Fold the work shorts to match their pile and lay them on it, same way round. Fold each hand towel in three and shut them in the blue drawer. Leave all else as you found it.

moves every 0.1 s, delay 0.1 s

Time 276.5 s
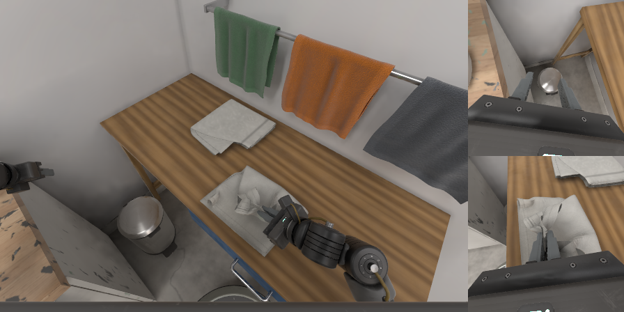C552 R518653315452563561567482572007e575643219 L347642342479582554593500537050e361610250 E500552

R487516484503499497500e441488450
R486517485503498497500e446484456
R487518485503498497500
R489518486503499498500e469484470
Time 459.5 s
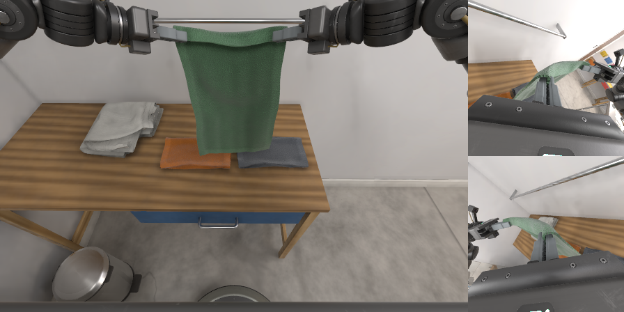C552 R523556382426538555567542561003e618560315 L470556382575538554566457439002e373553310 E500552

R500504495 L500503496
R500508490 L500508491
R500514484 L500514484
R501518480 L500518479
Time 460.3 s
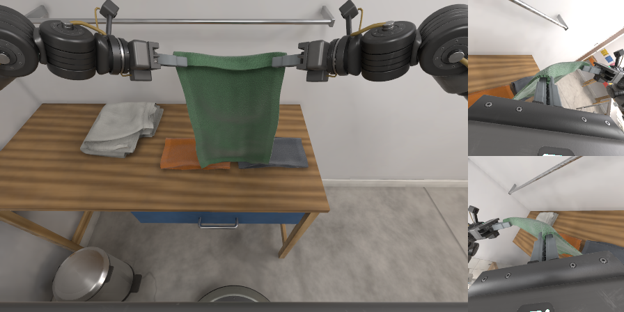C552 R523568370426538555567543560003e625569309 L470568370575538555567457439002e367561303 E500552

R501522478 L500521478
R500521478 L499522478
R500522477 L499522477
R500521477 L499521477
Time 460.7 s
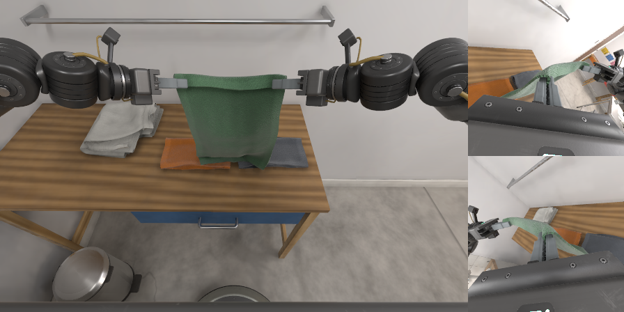C552 R523577361426538555567543560003e628575303 L470577361575538554567457439002e363566298 E500552

R500521478 L500521478
R500522478 L500522478
R500522478 L500521478
R501522478 L499521478e492510486
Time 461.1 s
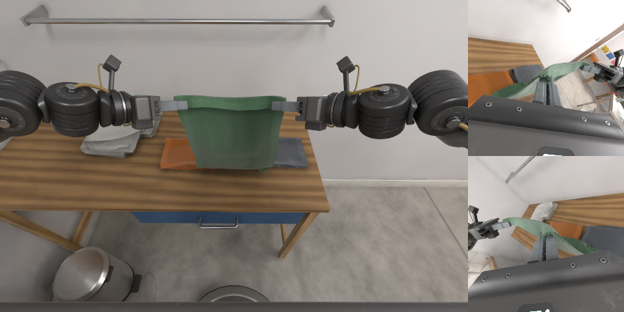C552 R524585352426538555567543560003e631581298 L470585353575538554566457439002e361571293 E500552

R501521478 L499522478e493509486
R500521478 L500522478
R500521478 L500522478
R500522478 L499521478
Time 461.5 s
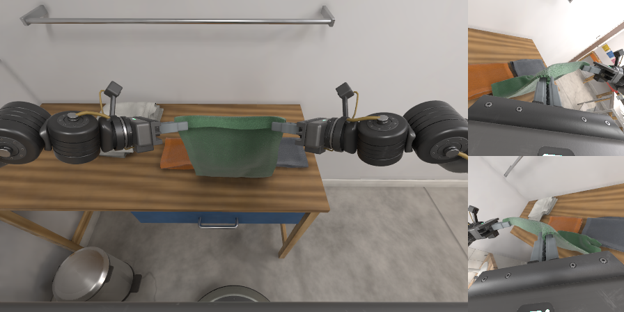C552 R524594343426538555567543560003e633587292 L470594344575538554567457439002e358576288 E500552

R501522478 L499521477
R501521478 L500520478
R501517482 L500517482
R500513487 L500513487
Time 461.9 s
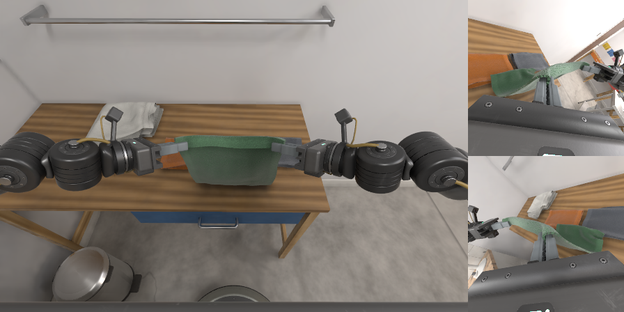C552 R524602335426538555567543560003e635594284 L470602336575538554566457439002e356581282 E500552

R500507493 L499507494
hold
L500500500
hold
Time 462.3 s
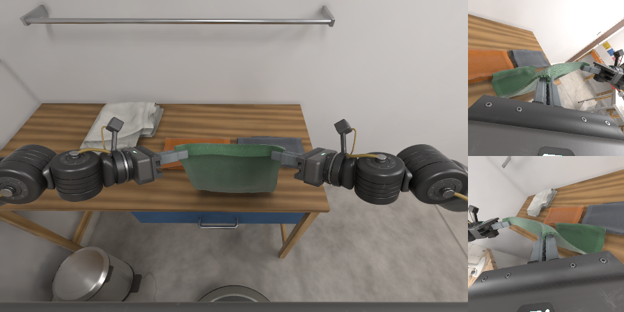C552 R524604333426538555567543560003e635596282 L469603334575538554566457439002e356583280 E500552

hold
hold
hold
hold
hold
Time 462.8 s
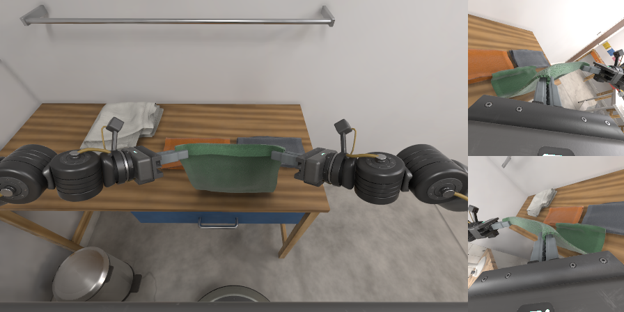C552 R524604333426538555567543560003e635596282 L470603334575538554566457439002e356583280 E500552

hold
hold
R500500507499501500500 L500501506
R501501514 L500502513499499500500
R501502519 L500502518
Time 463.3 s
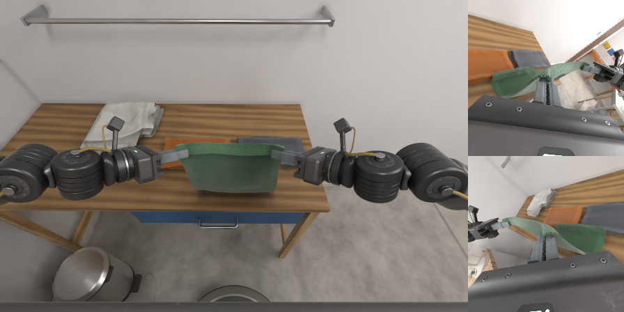C552 R524604336426539555568543560003e635596283 L470604336575538554567457439002e356583281 E500552

R501503519499500500500 L500503518498500500500
R501505515498500500500 L500505515498500500500
R501508512497500500500 L500508512497500500500
R501512514495500500500 L501513514495500500500
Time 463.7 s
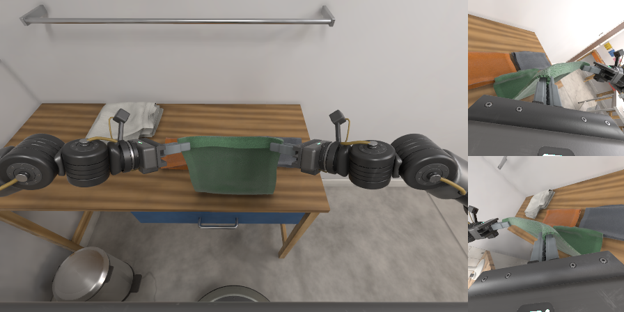C552 R524606342426540554567545559003e633596285 L470606342575540553567456440002e358583284 E500552

R501516519494500500500 L501517519494500500500
R502519522493501500500 L501519522493499500500
R502520523493501500500 L500520522493499500500
R501519522493500500500 L500519522493500500500
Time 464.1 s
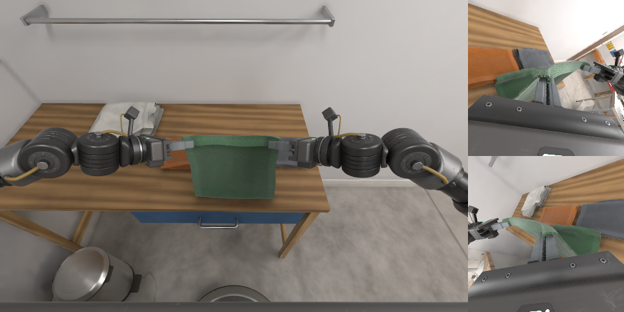C552 R525613350426545551568550554003e630597287 L470613350574545550567451445002e362585288 E500552

R501518521493500500500e492499511 L501518521493500500500
R501518520493500500500 L501518521493500500500
R502519521493500500500 L501519521493499500500
R502519521493500500500 L500519521493499500500
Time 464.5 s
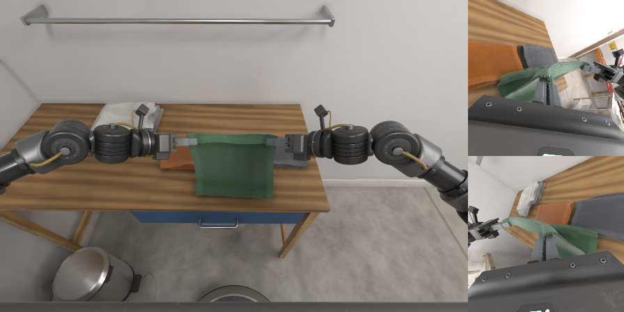C552 R525621359426549546567555550003e627597292 L471621359575549545567445449002e367587293 E500552

R501519521493501500500 L501519521493500500500
R501518521494501500500 L501518521493500500500
R501518521494500500500 L500518521493500500500e514500515
R502518522493500500500 L501518521494499500500e515499515
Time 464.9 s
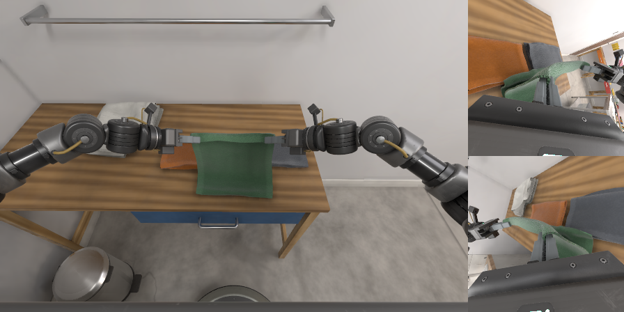C552 R525628367426553541567559545003e622598296 L471628368575553540566441455002e372588299 E500552

R501519522493500500500 L501519522494499500500e516500515
R502519521493501499500 L501519522493500500500e518502515
R501518520494501499500 L500518520493500500500
R501514517495500500500 L500514516495500500500
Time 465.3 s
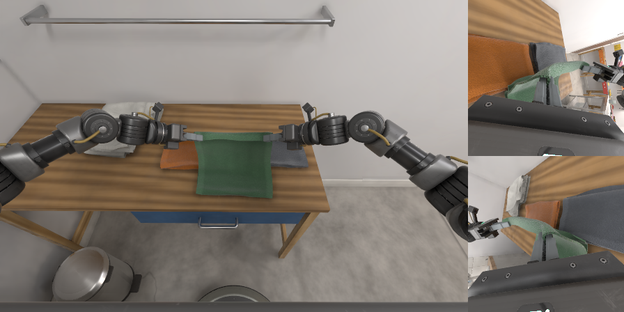C552 R526636376426557536567563539003e615598302 L471636376575556535566437460002e379589304 E500552

R501511512496500500500 L500510512496499501500
R501505506 L500505507
R501502501 L500502501
R501504495498501500500 L500504495498500500500
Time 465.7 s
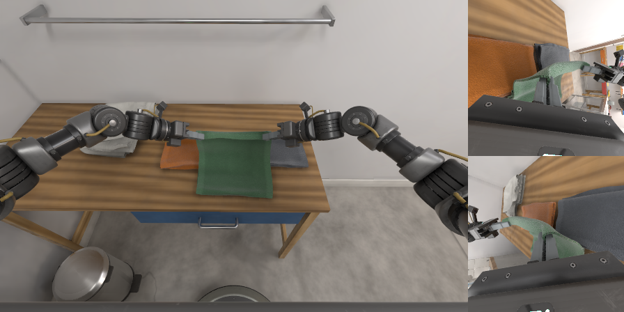C552 R526639379426558534567564537003e612597305 L472639380574558534567436463002e382589307 E500552

R500508490497500501500 L500507490497500499500
R500513484495500501500 L500513483495500499500
R501516479494500501500 L500516479494500499500
R501517476493500501500 L501518476493501499500
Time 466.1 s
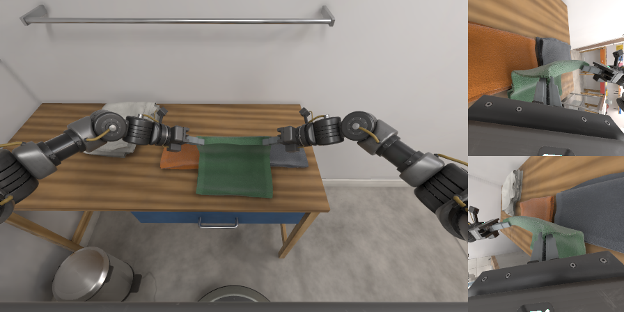C552 R526643374426559531567567533003e614600302 L472643374575559530566433466002e381591305 E500552

R502518475493499501500 L501518475493501498500
R501518476493499501500 L500518475493500499500
R501519476493500501500 L500519476493500499500
R500519475493500502500 L500519477493500499500
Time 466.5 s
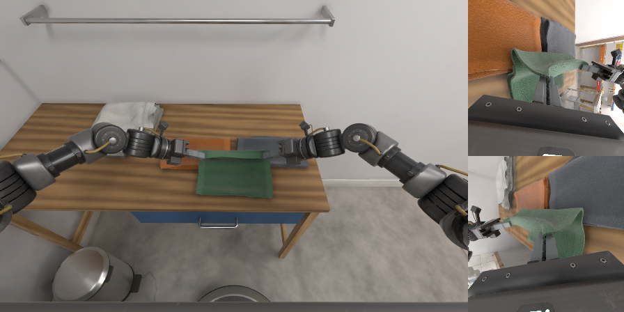C552 R526651364425561524566571527003e616604298 L472651364576561524565429473002e380595301 E500552

R501518475493500502500 L501518476493501498500
R501518476493499501500e505505491 L501518476493500499500
R501518476493499501500e504504492 L501518476493500499500e497505493
R501518476493500501500 L500518476492500499500
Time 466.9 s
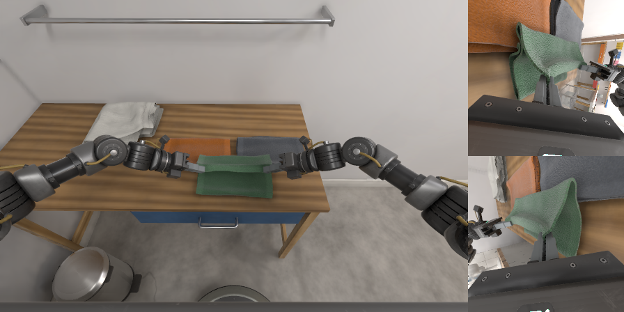C552 R527658354423561518564574520003e617606293 L472658355577561518564426479002e379599297 E500552

R501518476493500502500 L500518476493501498500
R501518476493500502500 L500518475493501499500
R501518477493499501500 L501518476493500499500
R501515481494499501500 L501514481494500499500
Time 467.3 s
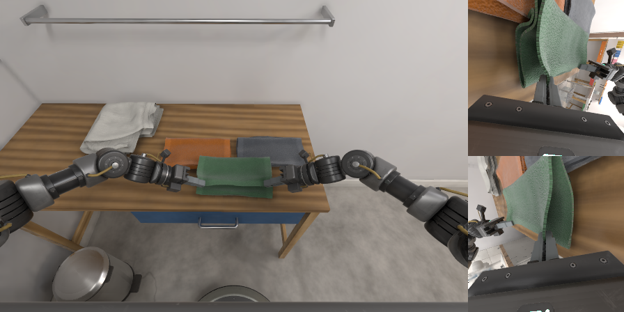C552 R527665345422561512562577513003e618610289 L473665345578561511562423486002e378602294 E500552

R501511485495500501500 L500512485495500499500
R500506492 L500506492
hold
R500500500
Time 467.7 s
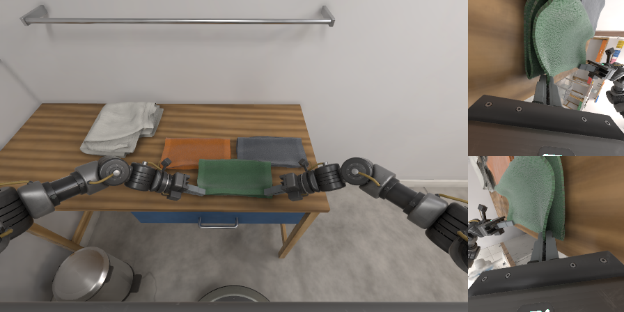C552 R527669341421561509562578510003e619611287 L473669341579561509562422489002e378604292 E500552

hold
hold
hold
R500498500500499500519 L499498501500500500519
R501497500 L499497501500501500500
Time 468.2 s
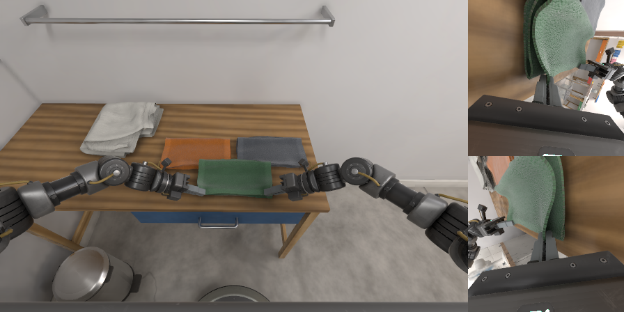C552 R527668341421561509562578510003e619611287 L473668341579561509562422489002e378604293 E500552

L499497501
hold
hold
R501499499 L499500500
R508499499 L491500500
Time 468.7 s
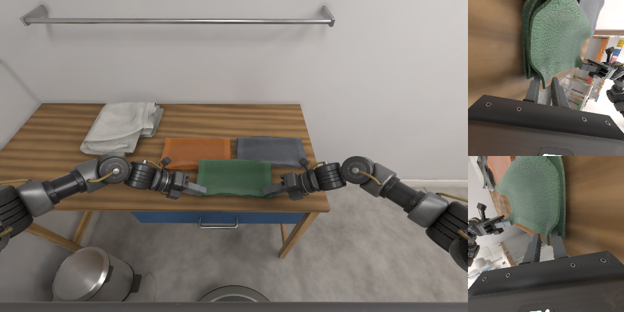C552 R527668341421561509562578511022e619611287 L472668341579561508562422488021e378603293 E500552

R517499499 L483499500
R521499500 L479498500
R520498500 L481497500
R517497500501500499500 L483497500501500500500
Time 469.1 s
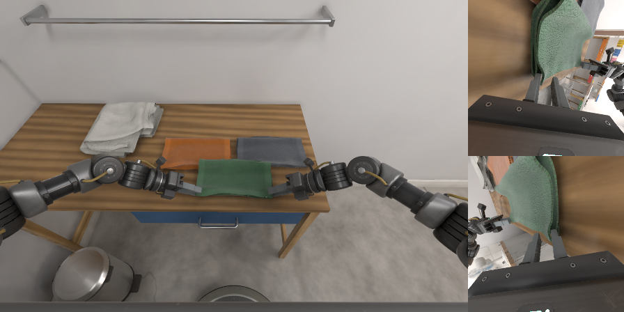C552 R534667341421561509562578511022e623608285 L466667342579561508562422488021e374601291 E500552

R514495500502500499504 L485496500502500500504
R513492501503500499500 L487493501503500501500
R511489501504500499506 L488489502503500501506
R511485502504500499500 L489484502504500501500
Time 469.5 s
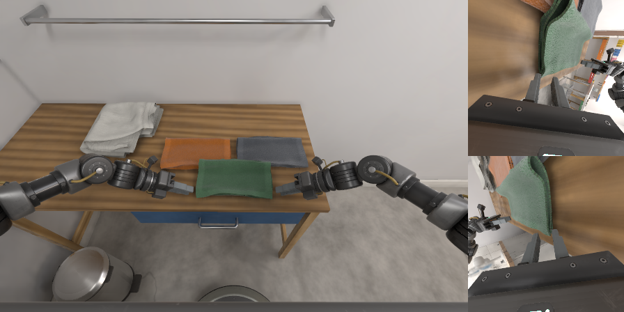C552 R540665341422562511563577513028e627606283 L460665342578561510562423486027e370598288 E500552

R509481502504500499500 L491481501504500501500
R508478502504501498500 L493479502505499502500
R505478502504501498500 L495478502504499502500
R503485501503500499500 L496485501503500501500
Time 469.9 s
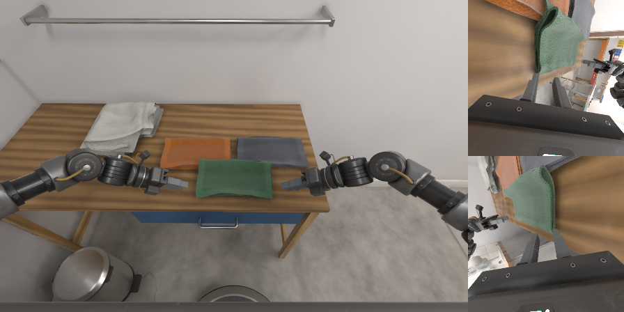C552 R543657342424563515565574517028e631602281 L457657343577562514564425482027e365594286 E500552

R501494500501500500503 L499494500501500500503
hold
R500500501 L500500501
hold
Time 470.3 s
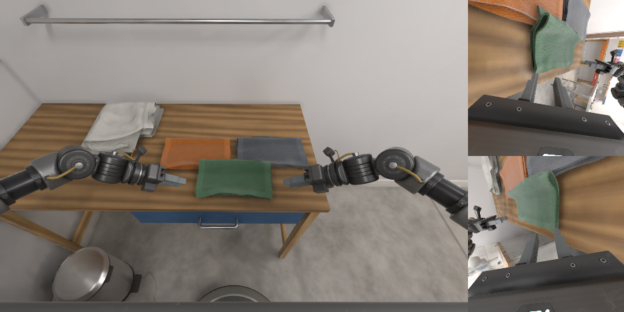C552 R543655342424563516565574518031e632601281 L456655343577562515564426481030e365593286 E500552

hold
hold
R500500500502497499500 L500500498502503501500
R501500500504494497500 L500500496505505503500
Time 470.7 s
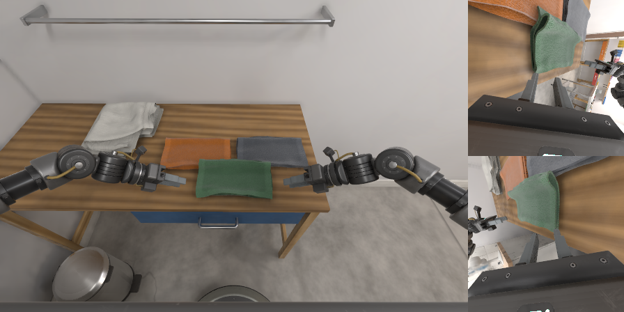C552 R543655342424563515565574519031e632601282 L456655343577563515564426480030e365593286 E500552

R501500499507491495500 L500501493509508505500e497493502
R500501498508489493500 L500502491511510507500
R499501498509488492500 L501501489512512508500
R499500499509488492500 L501501490512512507500
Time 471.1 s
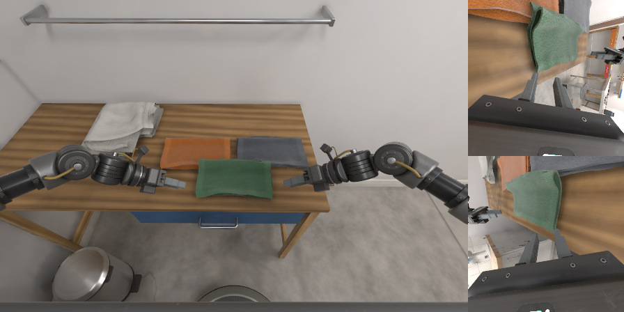C552 R544655342428568512567565536031e631599285 L456655339573567514566436462030e364591287 E500552

R499500499510487492500 L501501490512511507500
R500500499510487492503 L501501491513511507500
R499500499509487492500e497491512 L501501491513511508500
R499501499509488492500 L501502490512512508500
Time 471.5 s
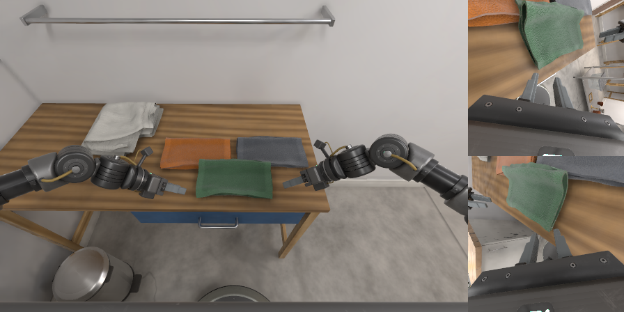C552 R543655341434574509565552555032e630596289 L457656336568572515565451441030e363589287 E500552

R498500500509488492500 L502502490512512508500
R498501500509488491500 L503502491512512507500
R498500500509487492500 L503502491512511507500
R498500499509487492500 L503502491512511507500
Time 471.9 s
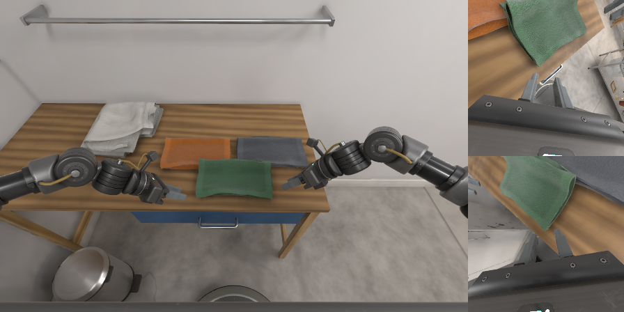C552 R542655341441580508559536572034e628594294 L458656332563576517558469424030e363589287 E500552

R498500499510487492500 L503502491512511507500
R497500499510488492503 L504502491513512508500
R497500499509488492500 L504503491513512508500
R497500500509488492500 L504503491512512507500
